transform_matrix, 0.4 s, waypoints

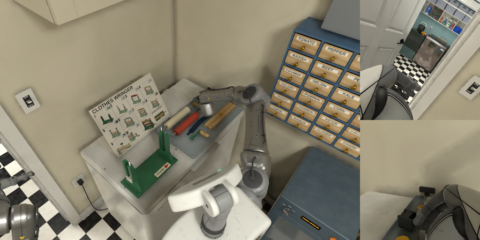R 758 -567 41, 62 3 -78, 25 -95 16, 36, tips 14 25 134, 25 77 135, 7 77 135, -11 43 72. L 606 421 376, 62 -65 -44, -69 -72 7, 104, tips 9 10 133, 25 -112 135, 6 -113 135, -11 -113 131. Base. Camera -96 234 1124, 55 -41 -73, -59 -81 1
right matrix: 0.742 0.252 0.621 0.758 0.295 -0.955 0.035 -0.567 0.602 0.158 -0.783 0.041; gripper: 0.036; thumb: 0.014 0.025 0.134; index: 0.025 0.077 0.135; middle: 0.007 0.077 0.135; ring: -0.011 0.043 0.072
left matrix: 0.361 -0.693 0.624 0.606 -0.261 -0.717 -0.646 0.421 0.895 0.070 -0.440 0.376; gripper: 0.104; thumb: 0.009 0.010 0.133; index: 0.025 -0.112 0.135; middle: 0.006 -0.113 0.135; ring: -0.011 -0.113 0.131
base: 0.000 0.000 0.000

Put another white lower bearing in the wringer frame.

right matrix: 0.741 0.250 0.623 0.751 0.295 -0.955 0.033 -0.570 0.603 0.160 -0.782 0.030; thumb: 0.015 0.025 0.134; middle: 0.007 0.077 0.136; ring: -0.011 0.043 0.071
left matrix: 0.360 -0.693 0.624 0.605 -0.261 -0.717 -0.646 0.421 0.895 0.070 -0.440 0.376
